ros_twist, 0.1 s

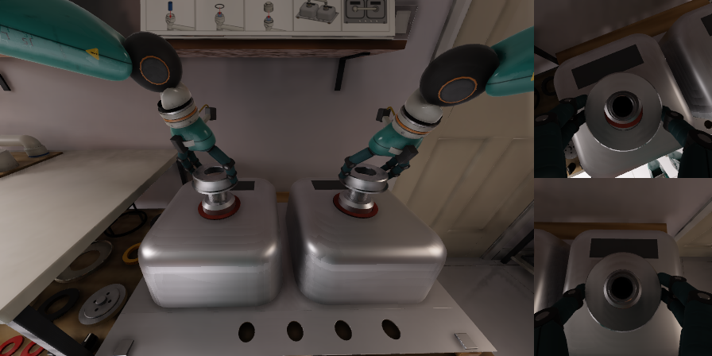R 584 -242 62, 48 3 -88, 9 -100 1, 92, tips 0 -56 146, 12 53 147, -12 54 147. L 578 130 64, 34 -13 -93, -41 -91 -3, 92, tips 0 56 146, 12 -53 147, -12 -53 147. Base. Head 0 30. Camera 199 1 269, 87 0 -50, 0 -100 0

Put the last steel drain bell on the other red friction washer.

right_twist: {linear: {x: 0.007, y: -0.001, z: -0.079}, angular: {x: 0.00, y: 0.00, z: 0.00}}
right_gripper: {position: 0.077}
right_thumb: {thumb_x: 0.000, thumb_y: 0.000, thumb_z: 0.000}
right_index: {index_x: 0.000, index_y: 0.000, index_z: 0.000}
right_middle: {middle_x: 0.000, middle_y: 0.000, middle_z: 0.000}
left_twist: {linear: {x: 0.002, y: 0.000, z: -0.099}, angular: {x: 0.00, y: 0.00, z: 0.00}}
left_gripper: {position: 0.077}
left_thumb: {thumb_x: 0.000, thumb_y: 0.000, thumb_z: 0.000}
left_index: {index_x: 0.000, index_y: 0.000, index_z: 0.000}
left_middle: {middle_x: 0.000, middle_y: 0.000, middle_z: 0.000}
cmd_vel: {linear: {x: 0.000, y: 0.000}, angular: {z: 0.00}}
head: {pan: 0.00, tilt: 0.00}
